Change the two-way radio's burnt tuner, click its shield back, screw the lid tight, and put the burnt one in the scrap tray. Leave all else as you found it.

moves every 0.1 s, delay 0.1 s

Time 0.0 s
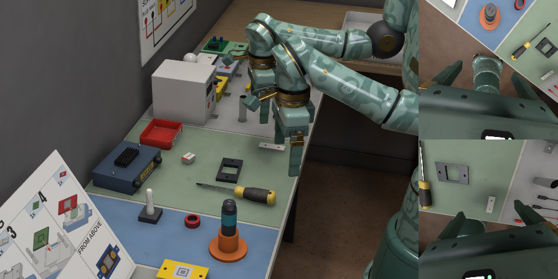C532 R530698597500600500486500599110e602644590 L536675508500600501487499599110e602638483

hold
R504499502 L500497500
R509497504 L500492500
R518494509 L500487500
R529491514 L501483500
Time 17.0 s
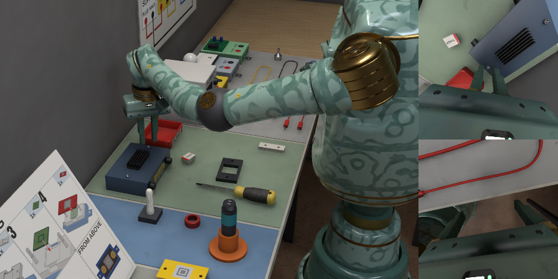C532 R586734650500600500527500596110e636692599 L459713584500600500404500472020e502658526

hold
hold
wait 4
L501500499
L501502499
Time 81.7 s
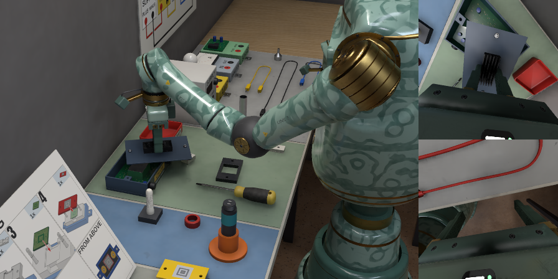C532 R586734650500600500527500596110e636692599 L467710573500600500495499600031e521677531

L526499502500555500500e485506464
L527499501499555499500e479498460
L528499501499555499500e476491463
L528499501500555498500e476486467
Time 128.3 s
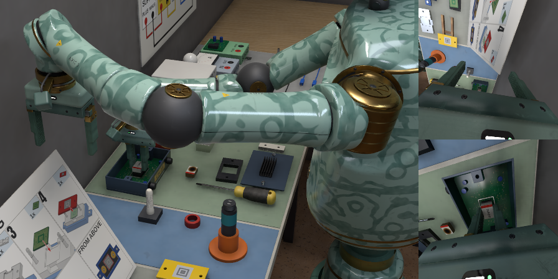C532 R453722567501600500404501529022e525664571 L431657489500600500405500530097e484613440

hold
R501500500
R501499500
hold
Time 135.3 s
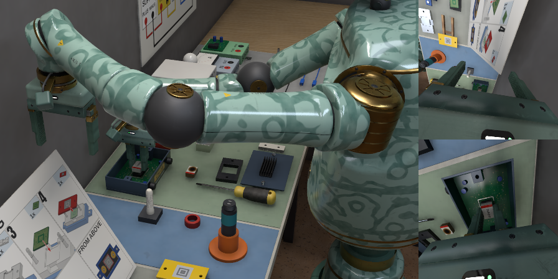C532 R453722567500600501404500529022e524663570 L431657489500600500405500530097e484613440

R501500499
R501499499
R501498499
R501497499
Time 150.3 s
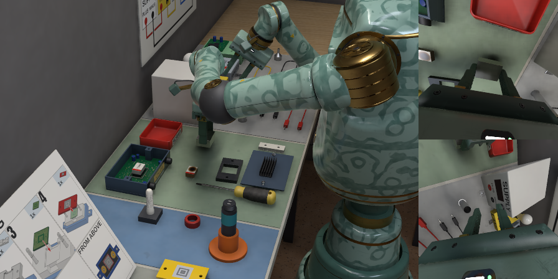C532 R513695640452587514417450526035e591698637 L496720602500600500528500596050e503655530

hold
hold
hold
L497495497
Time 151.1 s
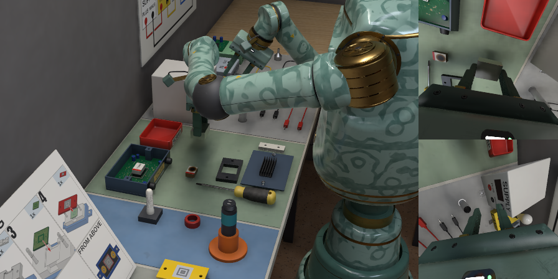C532 R513695640452587514417450526035e591698637 L491712599500600500528500596050e500651527

L465479470500501499500
L461487467
L458494465
L457502464499500501500
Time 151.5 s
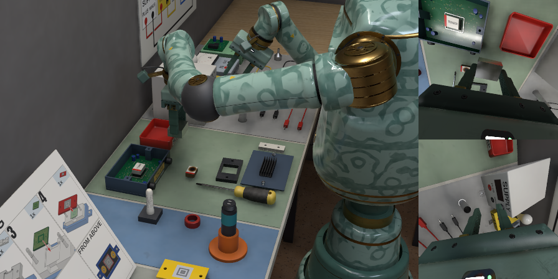C532 R513695640452587514417450526035e591698637 L476705586501600501529499596050e495646517

L458508465
L463513468
L468515473500501500500
L478513481
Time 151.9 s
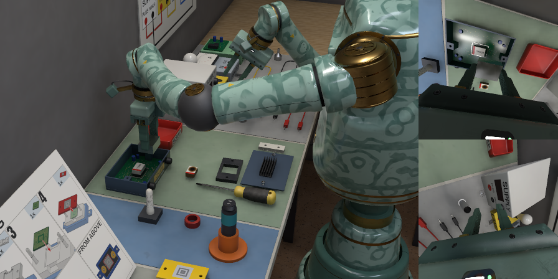C532 R513695640452587514417450526035e591698637 L459708572500600500529500596050e493647509

L486509488
L494504494
L498501498
hold
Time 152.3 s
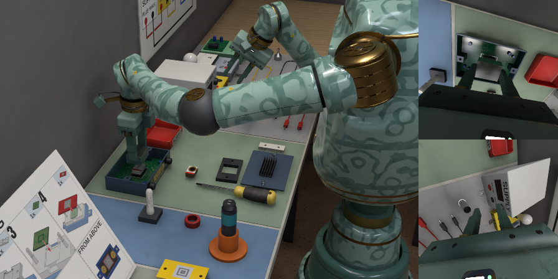C532 R513695640452587514417450526035e591698637 L454712568500600500530500596050e494649508

hold
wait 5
L501503500
L502507499
L502511499
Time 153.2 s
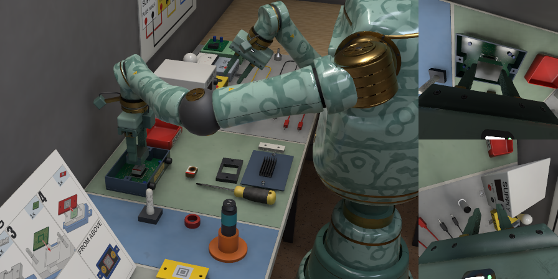C532 R513695640452587514417450526035e591698637 L454713568500600500530500596050e494649508

L502513499
L501514499
L501513500
L501510500500501501500
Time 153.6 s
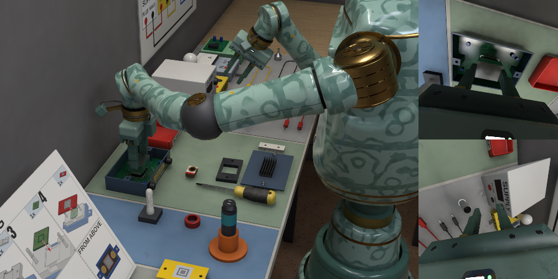C532 R513695640452587514417450526035e591698637 L454718568500600500529500596050e495652508

L501507500
hold
L500501500
hold
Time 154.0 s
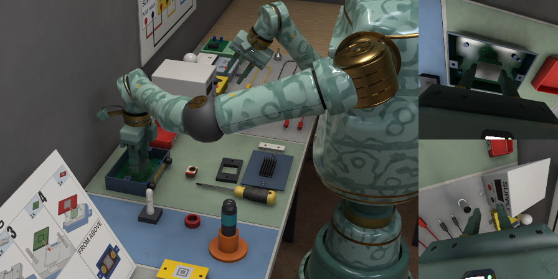C532 R513695640452587514417450526035e591698637 L454721568500600500530500595050e496653509

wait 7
L500500500
L500501500
L500502500
L501503500
L501503500
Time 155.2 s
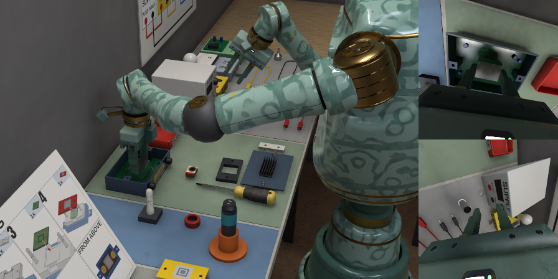C532 R513695640452587514417450526035e591698637 L454722568500600500530500595050e496654509

L501503499
L501504499
L502504500
L502504500
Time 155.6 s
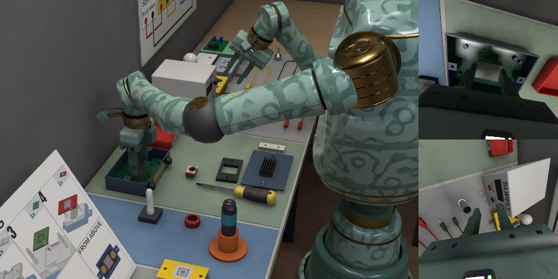C532 R513695640452587514417450526035e591698637 L454723568499600501530500595050e496654509

L502506500
L502507500
L502508499
L502509499
L502510499
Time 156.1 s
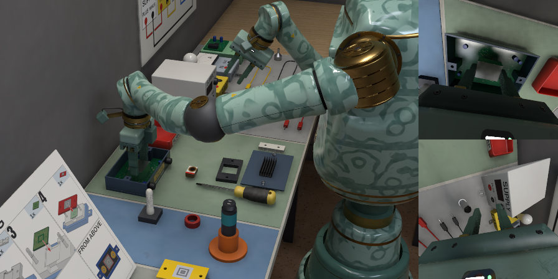C532 R513695640452587514417450526035e591698637 L454723568499600500530500595050e496654510

L502511499
L502513499
L502514499
L502514499
L502515499
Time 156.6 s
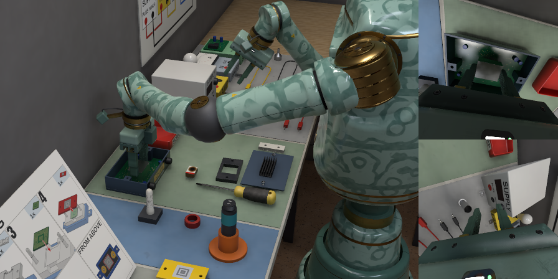C532 R514695640452587514417450526035e591698637 L454723568499600500530500595050e496654510

L502516499
L499501500500500500500
hold
hold
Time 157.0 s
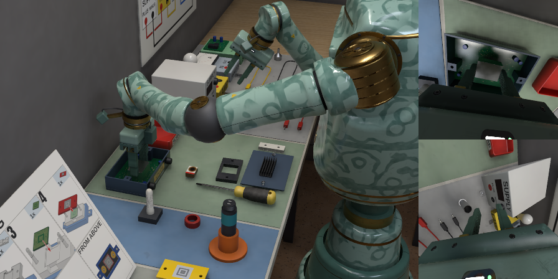C532 R513695640452587514417450526035e591699637 L454723568499600500531500595050e496654510

hold
hold
hold
L499500500
hold
L499499500
L499498500
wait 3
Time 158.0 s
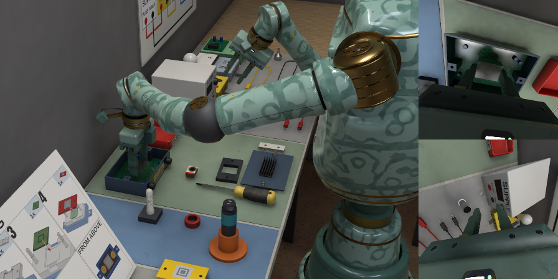C532 R513695640452587514417450526035e591698637 L454723568499600500531500595050e496654510

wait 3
L499499500500500500513
hold
L499500500
hold
L501499500
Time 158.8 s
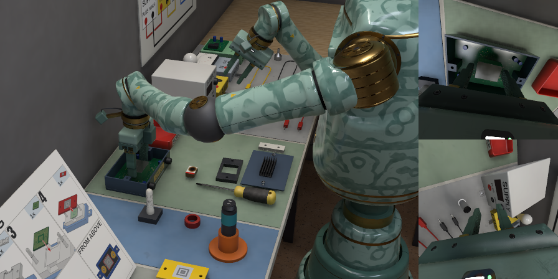C532 R513695640452587514417450526035e591698637 L453723568499600500531500595063e496654510

L501496500
L501492500
L502486500500502500500
L506480500500506500500
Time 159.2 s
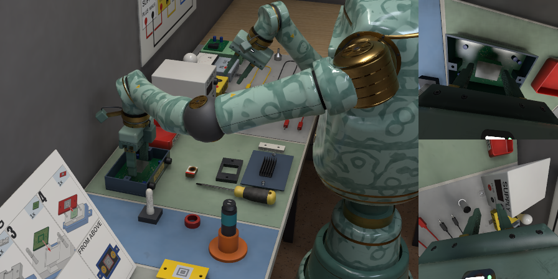C532 R513695640452587514417450526035e591698637 L454721568499600500531500595063e496654509

L515477501500516500500
L525477501500527500500
L537479502499539500500
L545483503499548500525
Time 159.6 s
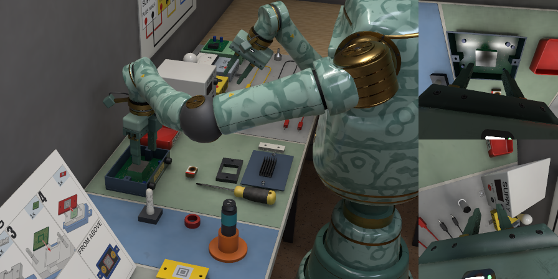C532 R513695640452587514417450526035e591698637 L459713568499600501551500586063e494651504

L550488504499553499500
L552492504498554499500
L553496504498555499500
L554499503499556499500
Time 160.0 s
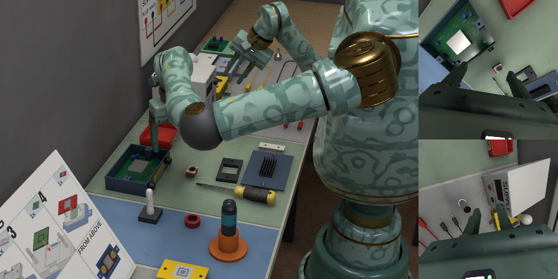C532 R513695640452587514417450526035e591698637 L479707570498600501595501531088e494651498

L556501503499557499500
L556502504499557500500
L555504505499557500500e507516510
L553508504499556499500e510521512
